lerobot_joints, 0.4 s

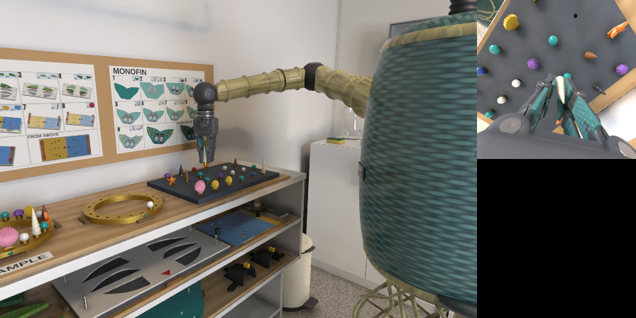R joints 123 66 54 111 100 81 -46, 667 -407 925, 0 0 -100, 100 -7 0, 15. Torso joints 566. Base. Camera 333 661 1162, 19 -96 -21, -98 -20 0
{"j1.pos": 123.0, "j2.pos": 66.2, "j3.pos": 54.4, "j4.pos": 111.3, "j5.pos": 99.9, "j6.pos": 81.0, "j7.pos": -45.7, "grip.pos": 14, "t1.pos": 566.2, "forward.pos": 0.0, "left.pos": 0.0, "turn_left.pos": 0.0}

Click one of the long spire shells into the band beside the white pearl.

{"j1.pos": 120.8, "j2.pos": 57.2, "j3.pos": 57.3, "j4.pos": 111.5, "j5.pos": 103.0, "j6.pos": 78.5, "j7.pos": -40.6, "grip.pos": 0, "t1.pos": 566.1, "forward.pos": -0.1, "left.pos": 0.0, "turn_left.pos": 0.0}
